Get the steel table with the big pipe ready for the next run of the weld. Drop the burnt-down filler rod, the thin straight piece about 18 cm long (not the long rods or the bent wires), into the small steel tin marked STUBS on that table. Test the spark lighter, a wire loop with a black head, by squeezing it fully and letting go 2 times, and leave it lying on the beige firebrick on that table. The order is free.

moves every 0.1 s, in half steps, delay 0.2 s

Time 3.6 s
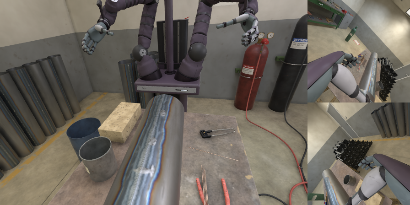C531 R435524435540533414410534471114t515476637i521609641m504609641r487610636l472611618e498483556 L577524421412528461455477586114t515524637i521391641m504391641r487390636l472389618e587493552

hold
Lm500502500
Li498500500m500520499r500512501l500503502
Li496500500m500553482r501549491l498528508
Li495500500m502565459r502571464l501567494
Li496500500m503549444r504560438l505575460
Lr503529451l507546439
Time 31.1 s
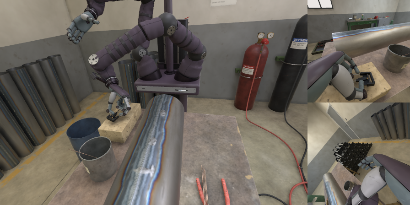C531 R421511439540533414411534471114t515476637i521609641m504609641r487610636l472611618e492480554 L450601391482584448405500532011t517478622i516440623m507463568r491465559l477466554e513515446

Lr500501503l500501502
Lm500501503
Ll500501502
hold
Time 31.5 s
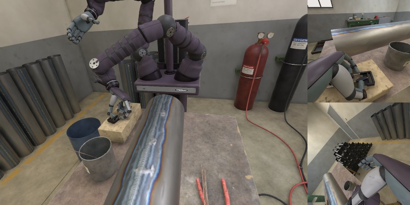C531 R421511439540533414411534471114t515476637i521609641m504609641r487610636l472611618e492480554 L450603391482584448405500532011t516478622i516441622m507464570r491466562l477467555e512517446

hold
Lt500494498i501506498
L503500501t501488496i502512495m500500499l500499499
Lt501483494i503516492m500499497r500499498l500499498
L503498501t501486496i502513494r500499497l500499497
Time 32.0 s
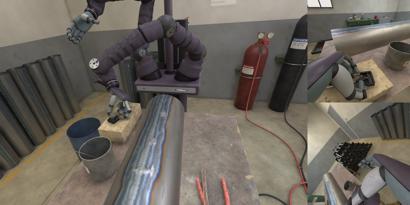C531 R421511439540533414411534471114t515476637i521609641m504609641r487610636l472611618e492480554 L450603391482584448405500532010t516478622i516441622m507464571r491466562l477467557e512517446

Lt501491498i502509497m500499496r500499497
Lt501494499i501506499m500499497r500499497l500499497
Li501507498
Lt500494498l500499499
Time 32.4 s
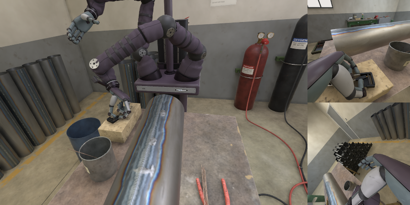C531 R421511439540533414411534471114t515476637i521609641m504609641r487610636l472611618e492480554 L450603391482584448405500532006t517474622i517444622m507463567r491465559l477466554e512517446

Lt500492497i501508496
L503500501t500491496i502510495
Lt500489496i502512494
Lt501487495i503514493
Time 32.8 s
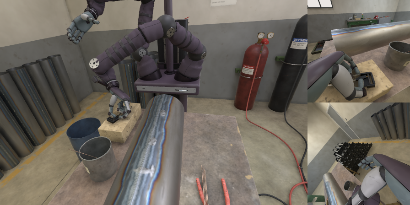C531 R421511439540533414411534471114t515476637i521609641m504609641r487610636l472611618e492480554 L450603391482584448405500532006t517474622i516444622m507463566r491464557l477465552e513517446

Lt501485494i503515491
Li503516491
Lt500486494i502514492m500500499
Lt500485494i503516491
hold
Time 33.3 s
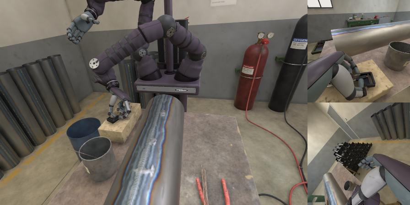C531 R421511439540533414411534471114t515476637i521609641m504609641r487610636l472611618e492480554 L450603391482584448405500532006t518474622i516444622m507463566r491464557l477465552e513517446

hold
Lt500492497i501508496
Lt500500499i500501500
Lt500502500i500498500
Lt499505500i499496500
Lt498510502i498489500m500501504r500501503l500501502
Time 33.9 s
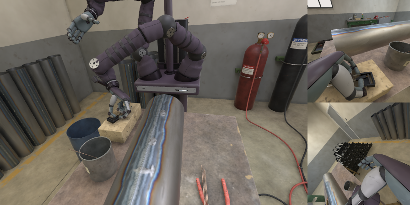C531 R421511439540533414411534471114t515476637i521609641m504609641r487610636l472611618e492480554 L450603391482584448405500532008t518475622i516443622m507463565r491464557l477465552e512517446

Lt498512500i498486500m500501507r500503507l500502505
Lt498510499i499487500m500501507r500504508l500502505
Lt497508498i500494500m500500508r500502508l500501506
Li500501500m500501507r500501505l500501505
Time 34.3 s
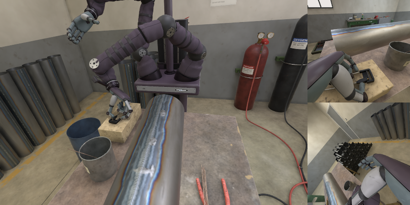C531 R421511439540533414411534471114t515476637i521609641m504609641r487610636l472611618e492480554 L450603391482584448405500532027t516487622i515428622m507464571r491467564l477467556e513517446

Li500504500m500501506r500500504l500501504
Lt499501498l500501503
Lt499500498
hold
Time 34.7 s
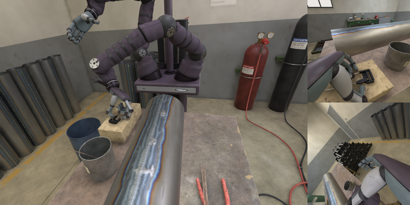C531 R421511439540533414411534471114t515476637i521609641m504609641r487610636l472611618e492480554 L450603391482584448405500532028t515490622i515429622m507465579r491468570l478468562e513516446

Lt499500498
Lt500497499i501505500
Lt500496500
Lt500496500
Lt500496500i500504500
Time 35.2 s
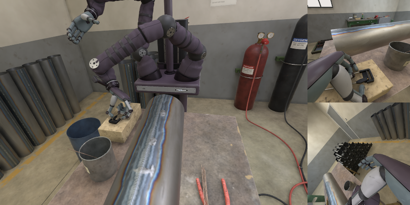C531 R421511439540533414411534471114t515476637i521609641m504609641r487610636l472611618e492480554 L450603391482584448405500532024t515487621i515432622m507465579r491468570l478468563e513517446

Lt500496500i500504501
Lt500496500i500504500
Lt500498500i500503499
Lt501491498i502509495m500500497r500499497l500500497
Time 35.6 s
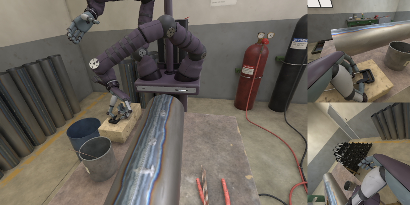C531 R421511439540533414411534471114t515476637i521609641m504609641r487610636l472611618e492480554 L450603391482584448405500532018t515484622i515436623m507465579r491468570l478468563e513517446

Lt501485496i503515492m500500496r500500496
Lm500500496r500500496l500500497
Lt500491499i501508498m500500496r500499496l500499497
Lt500497500i500503501m500500496r500499496l500499497
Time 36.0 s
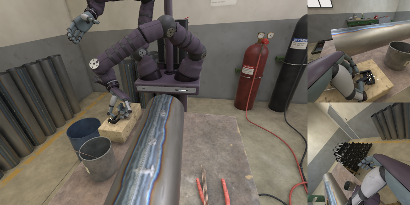C531 R421511439540533414411534471114t515476637i521609641m504609641r487610636l472611618e492480554 L450604391482584448405500532008t516477620i517443619m507465576r491467567l478468560e512517446

Lm500500496l500499497
Lt501495499i501507498m500500496r500499497l500499497
Lt501494498i502509497m500500496r500499497l500499497
hold
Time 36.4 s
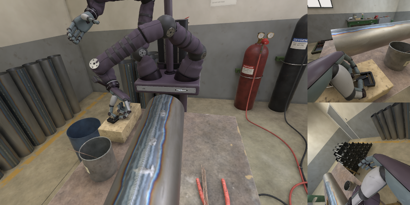C531 R421511439540533414411534471114t515476637i521609641m504609641r487610636l472611618e492480554 L450603391482584448405500532006t516475621i516443622m507465571r491467562l477467556e512517446

Lt500494499i501509497m500499497r500499497l500499497
hold
hold
Lt500491497i502510495m500498499r500499499l500499500
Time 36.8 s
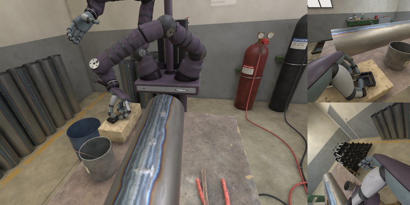C531 R421511439540533414411534471114t515476637i521609641m504609641r487610636l472611618e492480554 L450603391482584448405500532005t517474621i517444622m507465567r491465559l477466554e512517446

Lt500490496i502512494
Lt501488495i503514492
Lt501486495i503515492
Lt501485494i503517490
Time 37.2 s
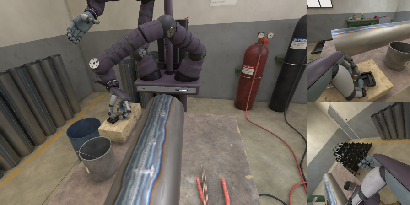C531 R421511439540533414411534471114t515476637i521609641m504609641r487610636l472611618e492480554 L450603391482584448405500532006t516474622i516444623m507462565r491464557l477465552e513517446

Lt501484494i503518490
hold
Lt501486494i502516490
Lt501490496i496511493m500500499r500499499l499499499
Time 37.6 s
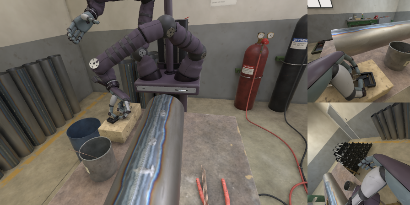C531 R421511439540533414411534471114t515476637i521609641m504609641r487610636l472611618e492480554 L450603391483584448405500532006t516474622i521444623m507462565r491464557l477464552e512517446

Lt501493497i495509494
Lt501497499i501505498
Lt500501500i504501500m500500501r500501501l501501501
Lt499502500i505499501
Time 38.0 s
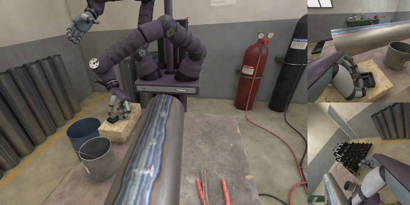C531 R421511439540533414411534471114t515476637i521609641m504609641r487610636l472611618e492480554 L450603391482584448405500532006t516474622i517444623m507462565r491463556l477464551e513517446

Lt499505501i503497500
Lt499508500i501490499m500501503r500501503l500501502
Lt498513500i497484498m500501507r500502506l500502505
Lt498513500i494485497m500501507r500502506l500503507
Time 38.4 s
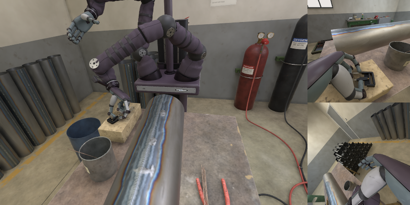C531 R421511439540533414411534471114t515476637i521609641m504609641r487610636l472611618e492480554 L450603391482584448405500532015t516480623i523437624m507462566r491464558l478465553e513517446

Lt497512499i495492499m499500507r500501507l500502507
L501496504t499509499i496501500m499501506r500502506
L504488505i498504501m500501506r500502505l500501503
L514468517m500501504r500501503
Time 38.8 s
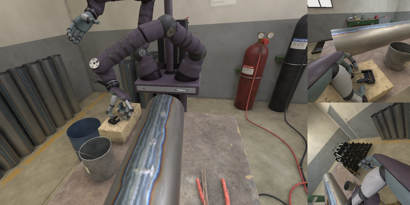C531 R421511439540533414411534471114t515476637i521609641m504609641r487610636l472611618e492480554 L450603391482584448405500532034t514493622i517424622m506464576r491467567l478468561e513516446

L532438536500500500500t500499498m500501502
L554420557t501494499
R505498503 L576422575t501494499
L589432581
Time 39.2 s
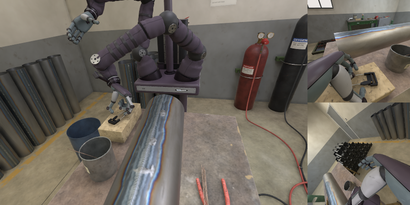C531 R421511439540533414411534471114t515476637i521609641m504609641r487610636l472611618e492480554 L454595395482584448405500533031t514492622i515427623m506465580r491468570l478469562e518509448

L595438581
L584446574
L569456558
L544470539
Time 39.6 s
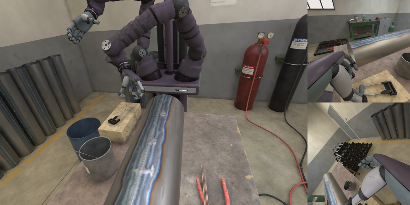C531 R421511439540533414411534471114t515476637i521609641m504609641r487610636l472611618e492480554 L467586407482583448406500533028t515489622i515427623m506465580r491468570l478469562e528499451

L523482520
hold
hold
L503498501
